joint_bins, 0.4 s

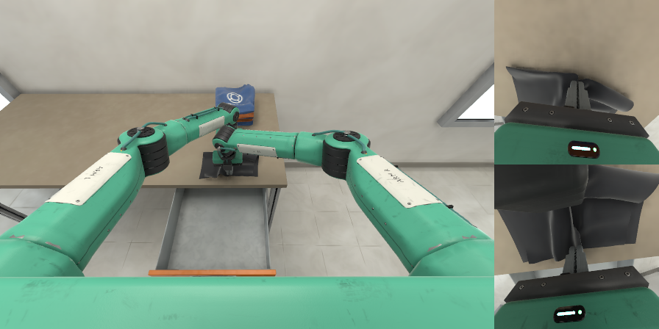R joints 69 1 -98 62 -108 71 -115, 630 75 827, 7 1 -100, 2 -100 -1, 2. L joints 71 2 -95 33 86 -74 -146, 743 75 825, -7 0 -100, 3 -100 0, 2. Torso joints 734. Base. Head 0 52. Camera 133 0 1518, 61 0 -79, 0 -100 0

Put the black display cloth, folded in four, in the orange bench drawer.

127 127 127 125 128 127 127 0 126 124 128 120 128 129 124 0 128 128 128 128 128 128
